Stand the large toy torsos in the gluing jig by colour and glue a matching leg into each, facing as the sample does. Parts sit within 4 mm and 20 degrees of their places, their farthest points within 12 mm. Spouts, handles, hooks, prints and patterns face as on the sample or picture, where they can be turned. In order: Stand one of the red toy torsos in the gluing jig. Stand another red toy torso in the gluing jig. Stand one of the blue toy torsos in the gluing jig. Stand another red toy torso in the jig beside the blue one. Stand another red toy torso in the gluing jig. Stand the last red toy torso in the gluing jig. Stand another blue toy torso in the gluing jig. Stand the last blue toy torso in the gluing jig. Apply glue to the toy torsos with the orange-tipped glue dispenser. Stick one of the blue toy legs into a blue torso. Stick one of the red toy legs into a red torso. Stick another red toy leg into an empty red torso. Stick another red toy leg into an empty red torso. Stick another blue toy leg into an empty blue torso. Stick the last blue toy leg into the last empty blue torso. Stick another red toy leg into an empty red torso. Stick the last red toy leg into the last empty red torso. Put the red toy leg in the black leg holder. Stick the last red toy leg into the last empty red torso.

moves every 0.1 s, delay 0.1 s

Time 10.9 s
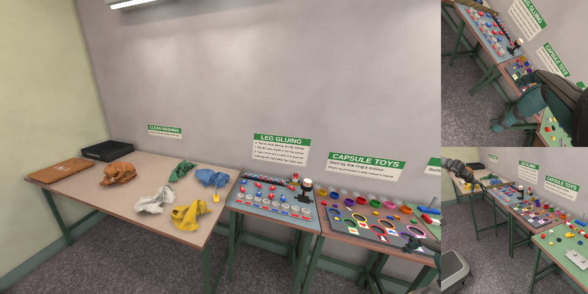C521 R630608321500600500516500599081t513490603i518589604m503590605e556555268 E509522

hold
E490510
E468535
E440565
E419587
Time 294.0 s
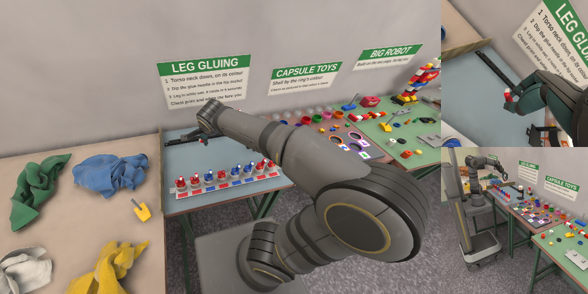C548 R485607355500600500475500597004t512527605i514550606m505537557e543547270 E485548

hold
hold
R500500504495501502500
R500500507490502505500
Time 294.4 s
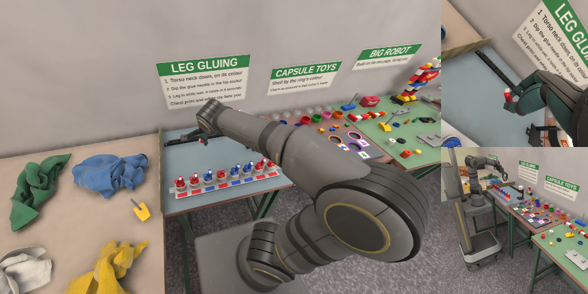C548 R487608353500600500474500596004t512527605i514550606m505537557e546548269 E485548

R499500513485504508500
R499501519481506510500
R498500527480507512500
R496500533480508513500
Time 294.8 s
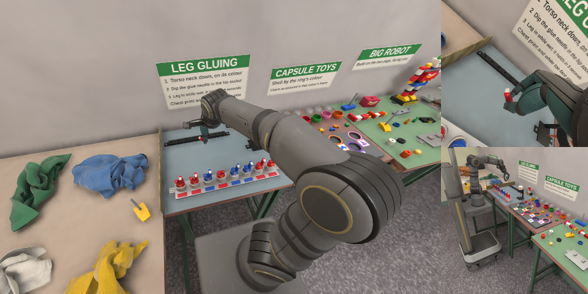C548 R486608358490597480479518596004t512527605i514550606m505537557e536547275 E485548

R494498540482510514500
R492499545485511516500
R492500549488512518500
R492502549491512520500
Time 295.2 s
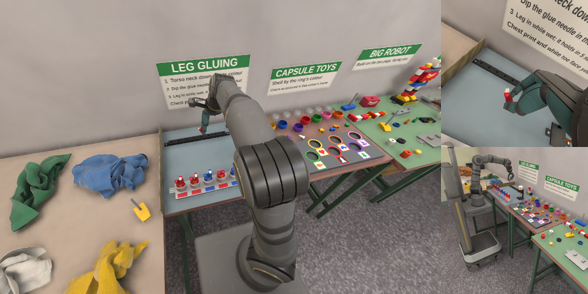C548 R484608369475590465485532594004t512527605i514550606m505537557e519549282 E485548

R493504547496513521500
R494507544501513522500t500506498i500494498
R495515538505513522500i500493498m500500499
R496524532508512522500t501507498i501492498
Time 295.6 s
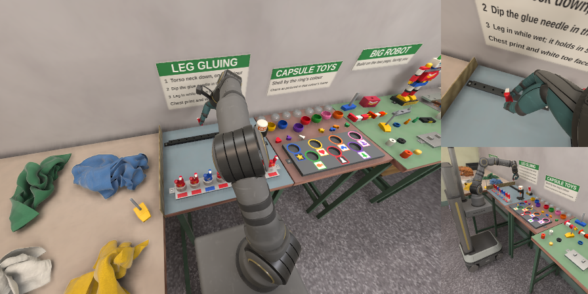C548 R480609383451580466490534594004t512527604i513550606m505537557e511556296 E485548

R497537524511511521500m500500498
R499547517513510521500
R501550510514509520500e505506512
R502547504514508519500
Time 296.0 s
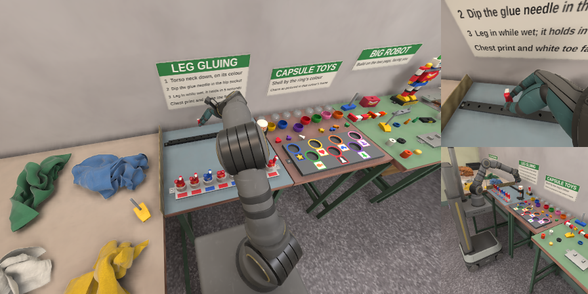C548 R478620392430568481494521598004t512527604i514549606m505537555e513558301 E485548

R503537501513507517500t501506499i501494498
R503526500511505514500t501505499i500495498m500500501
R503514500508503509500
hold
